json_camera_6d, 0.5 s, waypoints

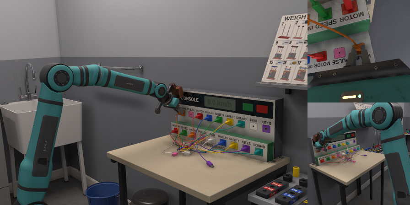R 152 53 1859, 60 54 59, -64 -11 76, 15. Camera 531, -4 -98 -18
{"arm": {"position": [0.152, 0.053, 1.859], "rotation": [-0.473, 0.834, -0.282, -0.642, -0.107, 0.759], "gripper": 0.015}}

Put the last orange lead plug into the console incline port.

{"arm": {"position": [0.151, 0.053, 1.857], "rotation": [-0.474, 0.834, -0.283, -0.641, -0.106, 0.760], "gripper": 0.027}}
